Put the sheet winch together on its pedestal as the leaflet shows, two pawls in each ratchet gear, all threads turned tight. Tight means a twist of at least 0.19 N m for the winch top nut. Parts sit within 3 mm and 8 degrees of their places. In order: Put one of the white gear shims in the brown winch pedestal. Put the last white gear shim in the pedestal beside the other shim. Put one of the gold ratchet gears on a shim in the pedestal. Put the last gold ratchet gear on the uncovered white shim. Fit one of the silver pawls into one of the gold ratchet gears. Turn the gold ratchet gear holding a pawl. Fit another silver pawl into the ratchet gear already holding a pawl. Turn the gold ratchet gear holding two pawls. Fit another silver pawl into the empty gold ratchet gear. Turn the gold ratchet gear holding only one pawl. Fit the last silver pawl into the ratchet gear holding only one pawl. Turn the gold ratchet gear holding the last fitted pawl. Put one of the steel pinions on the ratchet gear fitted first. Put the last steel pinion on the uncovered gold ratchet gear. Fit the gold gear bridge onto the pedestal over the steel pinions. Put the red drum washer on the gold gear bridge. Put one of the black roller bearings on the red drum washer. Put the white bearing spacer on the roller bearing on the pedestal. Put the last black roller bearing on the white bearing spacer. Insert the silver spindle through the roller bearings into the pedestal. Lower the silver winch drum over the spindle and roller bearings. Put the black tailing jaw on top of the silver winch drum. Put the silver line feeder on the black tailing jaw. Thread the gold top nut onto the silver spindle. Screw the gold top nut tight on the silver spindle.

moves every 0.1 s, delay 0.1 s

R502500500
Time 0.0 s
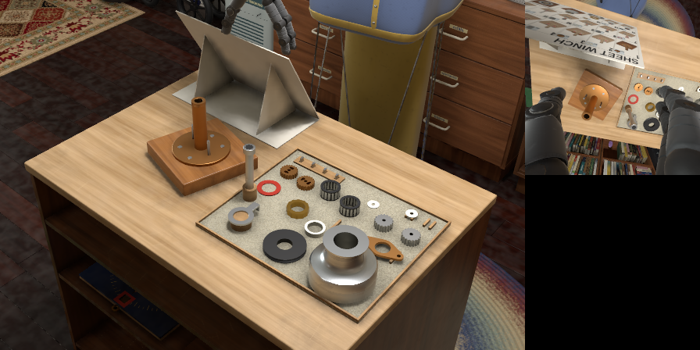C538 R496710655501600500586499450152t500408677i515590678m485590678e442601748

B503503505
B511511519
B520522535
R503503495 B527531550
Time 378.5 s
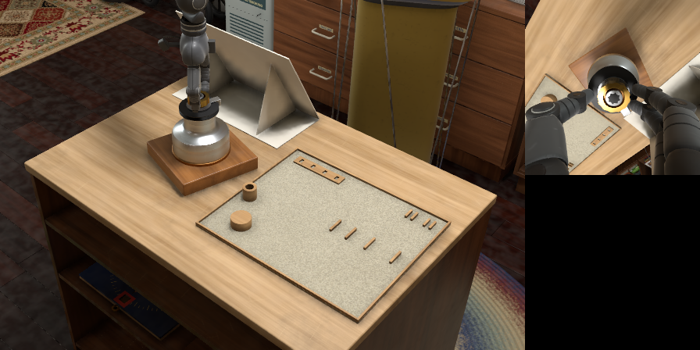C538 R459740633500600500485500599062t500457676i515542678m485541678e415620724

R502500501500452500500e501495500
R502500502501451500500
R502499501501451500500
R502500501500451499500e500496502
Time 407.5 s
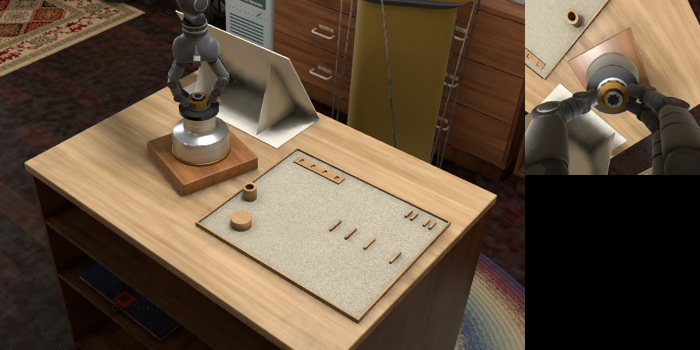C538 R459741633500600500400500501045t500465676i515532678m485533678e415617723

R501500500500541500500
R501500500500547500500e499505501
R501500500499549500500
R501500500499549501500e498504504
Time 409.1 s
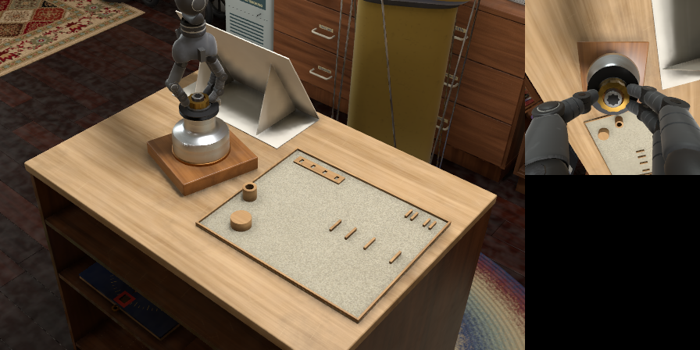C538 R459741633500600500595500531045t500466676i515533678m485534678e414624725

R501500501499549501500
R501500501499549501500e499501504
R501500501500549501500
R501500500500548501500
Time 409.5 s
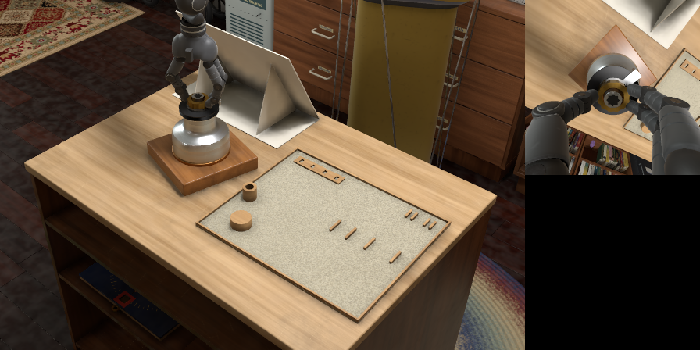C538 R459741634501600500592499460045t500466676i515533678m485534678e414625726

R501500500500541501500
R501500500500534501500e500501500
R501500500500531501500
R501499500500529501500
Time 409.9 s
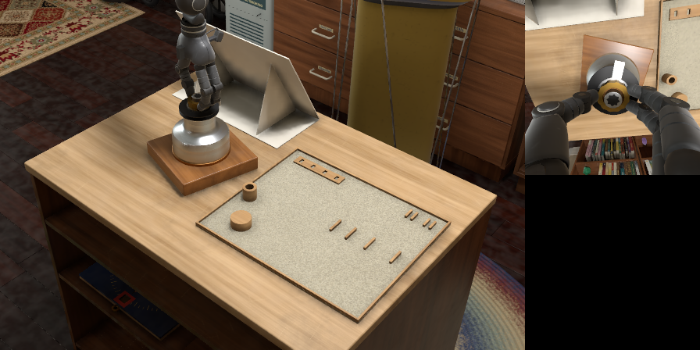C538 R459741634501600500555499416045t500466676i515532678m485534678e413626726

R501499500500525501500
R501500500500521501500
R500500500500514501500
hold
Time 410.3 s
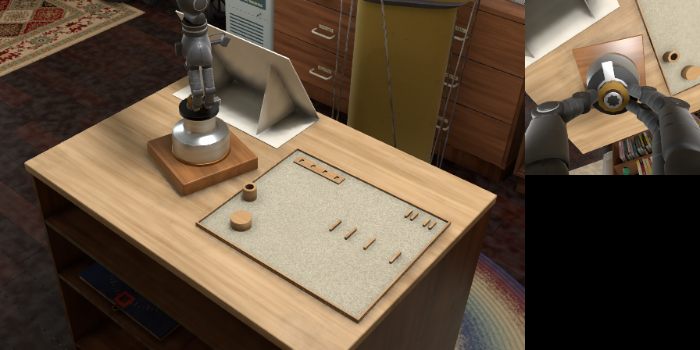C538 R459741634500600500525500403046t500465676i515532678m485534678e413627726

hold
Rt500516496i500489497m500487496
Rt500506499i500496499m500495499
Rt500499500i500501500m500501500
Rt500498500i500502500m500502500
Rt500497500i500503500m500503500
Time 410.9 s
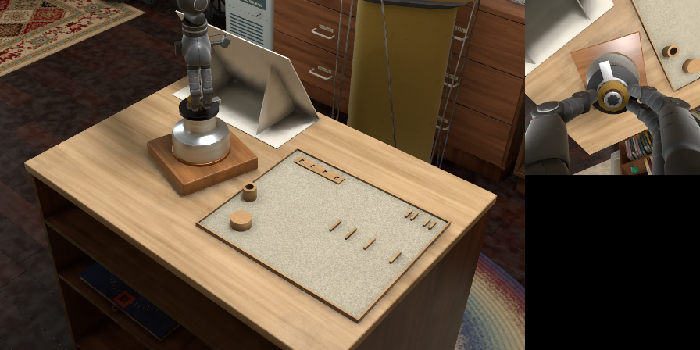C538 R459741633500600500522500403049t500463677i515534678m485536678e413627726

Rt500497500i500504500m500504500
Rt500489500i500513500m500510500
Rt500482500i500519500m500517500
Rt500486500i500515500
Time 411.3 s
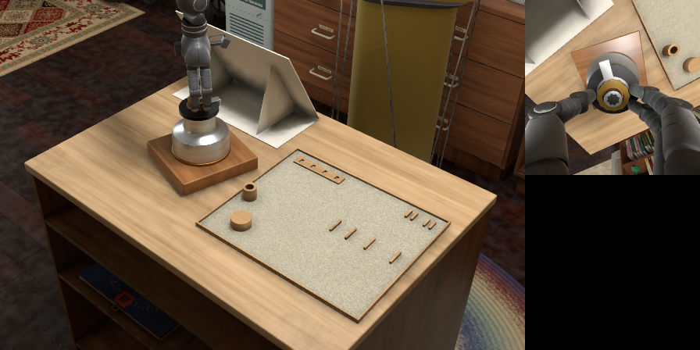C538 R459741633500600500522500402065t500456677i515543678m485543678e413627726

Rt500492500
hold
hold
hold
hold
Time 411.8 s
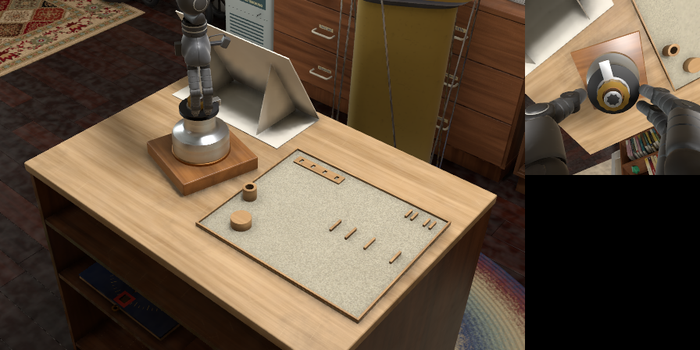C538 R459741634500600500522500402087t500444677i515554678m485554678e413627726

hold
R501498501
R501495501
R502486501e500491503
R502477500e501484503
R501468500e502479503
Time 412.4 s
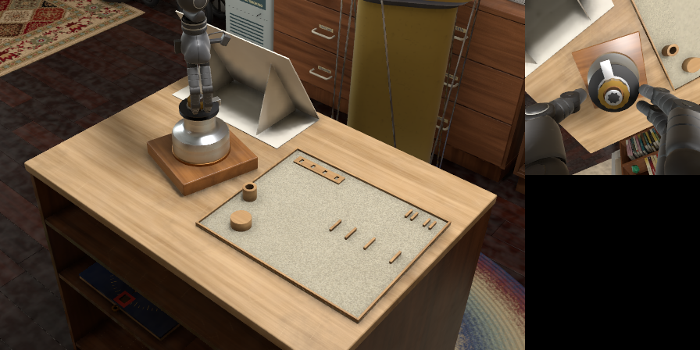C538 R459737634500600500522500402087t500444677i515554678m485554678e414623727

R501462500e501481506
R501460501e501484506
R502462501501501500500
R501470500
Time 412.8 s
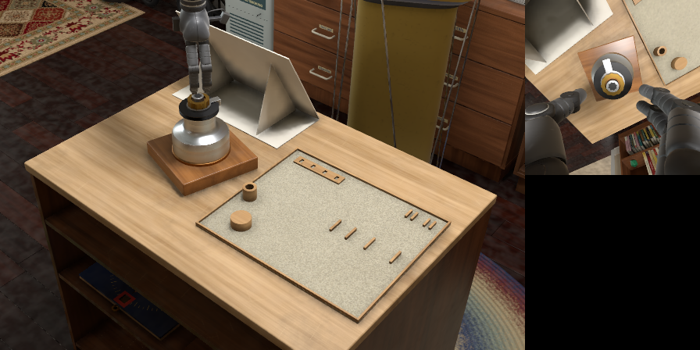C538 R459721634500600499522499402087t500444677i515554678m485554678e414616729

R501481500501500500500e502489500
R501490500e502490500
hold
hold
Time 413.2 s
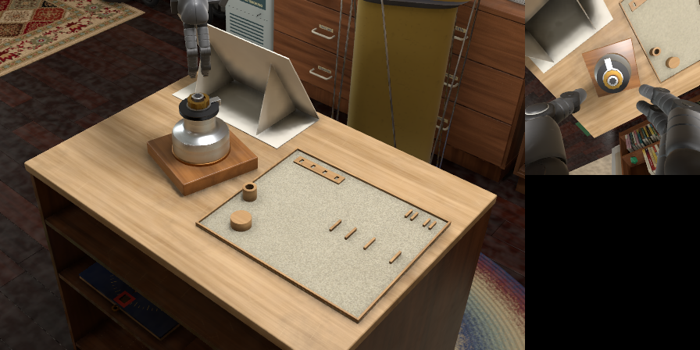C538 R459713633500600500522500402087t500444677i515554678m485554678e415613729

hold
hold
hold
R502500501
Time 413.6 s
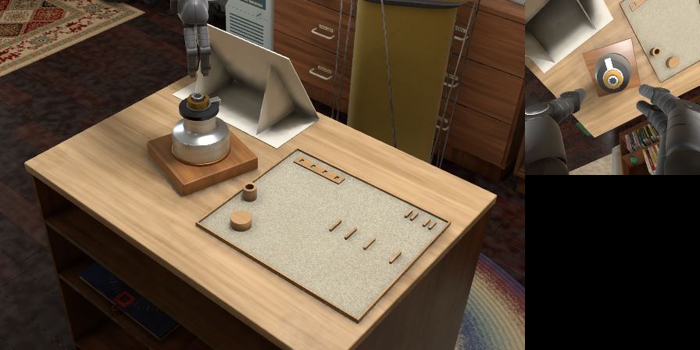C538 R459714633500600500522500402087t500444677i515554678m485554678e415613729

hold
hold
hold
hold
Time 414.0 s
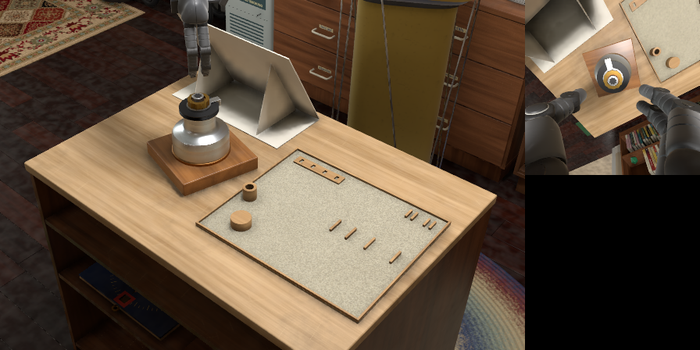C538 R459714633500600500522500402087t500444677i515554678m485554678e415613729

done
